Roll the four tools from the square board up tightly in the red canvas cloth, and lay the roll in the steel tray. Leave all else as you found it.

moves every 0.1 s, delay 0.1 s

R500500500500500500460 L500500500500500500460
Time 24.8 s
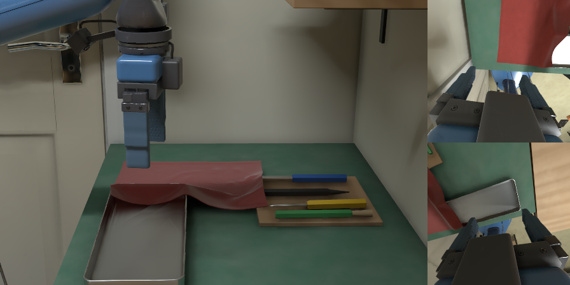C519 R475571450500600500490500401094e396527453 L463566559500600500490500401094e387532561

R498498503500494500460 L500499500500500499460
R495495506499484499460 L501499501500499498460
R492492509499476499460 L502499502499498498500
R491491510499473499460 L502498502499498498460
R492491511498472498471 L502498502500498499461
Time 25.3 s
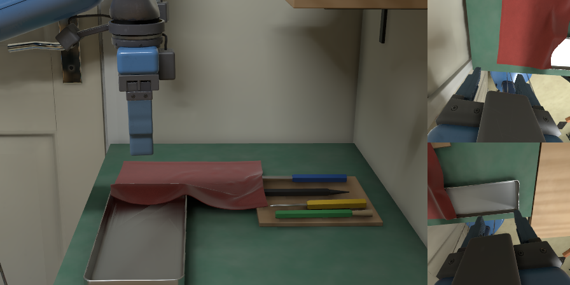C519 R473568453501600499517499401056e394527454 L464566560503600499492499400065e386532561

R491491511498471499500 L502499502
R491491511498471499500 L502499503499498500500
R492492511499472499500 L503498503
R491492511499472499500 L503498502499498499500
R492491511499471499500 L502498502
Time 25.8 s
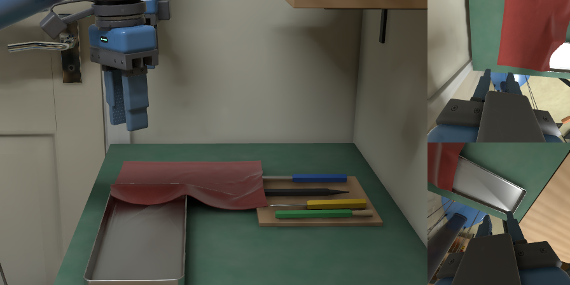C519 R468563459505600498565495425034e389529456 L465565561503600498495498400033e387532562

R492491511498471498500 L501498502500498500500
R491491511498471497500 L502498502500498500500
R491491511498472497500 L502499502
R491491511499472497500 L502499502499499499500
R492492511499473497500 L502499502499498499500
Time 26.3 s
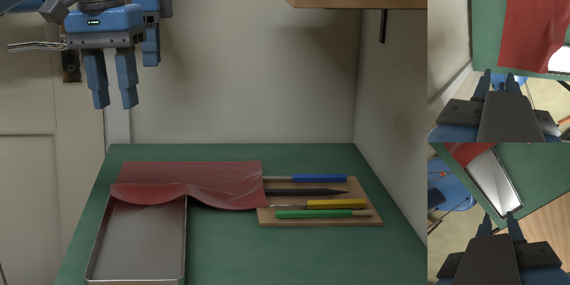C519 R463558465511599499595489471034e384530457 L466565562504600498498498400033e388531562

R493493509498477497500
R495495506498484498500 L501499500500499500500
hold
L500500500
hold
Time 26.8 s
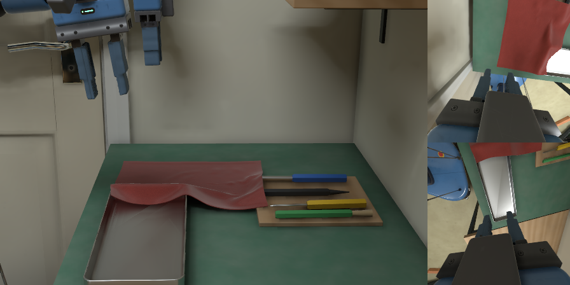C519 R460556468515599500599485500034e380531457 L467564562505600497500497400033e388531562

hold
B503499501
B510496504
B518493507
B522491508
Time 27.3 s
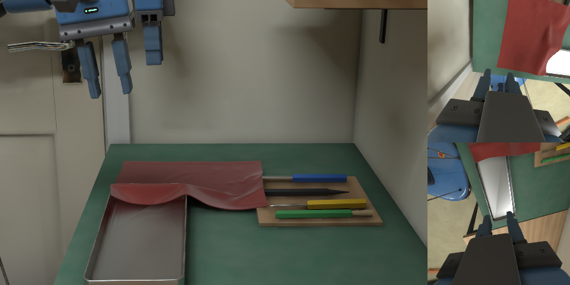C519 R462555468515599500599485501034e382531456 L468564563505600497501497400033e389531561

B520491507
B513494505
hold
hold
hold
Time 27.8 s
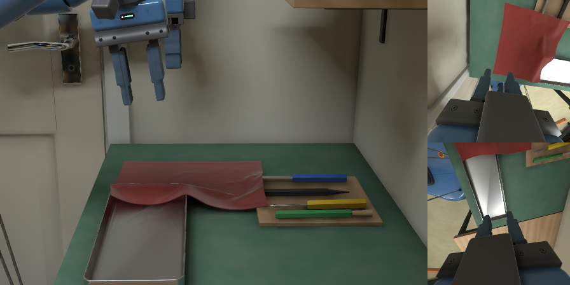C519 R473557465514599501599486503034e391531452 L476565560504600498503498400033e397531558

hold
hold
hold
hold
hold
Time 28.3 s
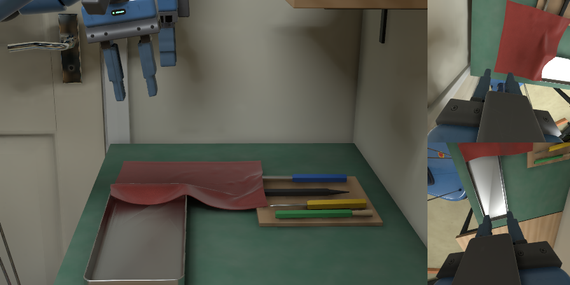C519 R471556466515599501599485503034e390531453 L475564561505600497503497400033e396531558

hold
hold
R499500501 L499500501
R500505500e500505500 L500505500e500505500
R501512499e500512500 L501512499e500512500
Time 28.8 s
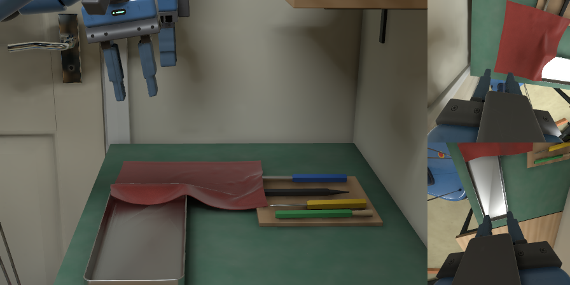C519 R470557466515599501599485503034e390532453 L474565561505600497503497400033e396532558

R501518499e500518500 L501518499e500518500
R501522500e499520500 L500522500e500520500
R499524500e498521500 L499524500e499521500
R499523500e498521500 L499523500e499521500
R499521500e500521500 L500521500e500521500
